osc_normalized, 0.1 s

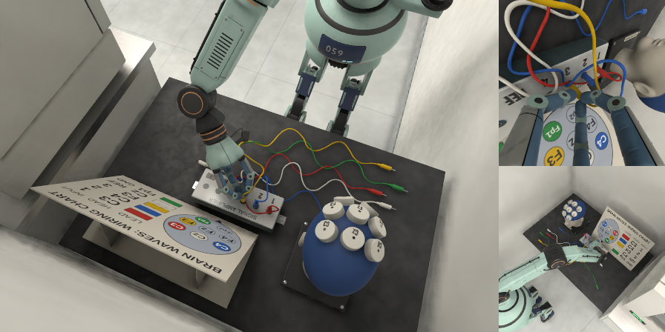R 655 -94 89, 44 59 -68, 42 54 73, 6, tips 0 -18 146, 8 2 144, -7 2 144. Base. Camera 897 37 839, -39 -17 -91, -39 92 -1

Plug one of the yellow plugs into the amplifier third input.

[0.000, 0.000, 0.000, 0.000, 0.000, 0.000, 0.97, 0.000, 0.000, 0.000, 0.000, 0.000, 0.000, 0.000, 0.000, 0.000, 0.000, 0.000, 0.000]
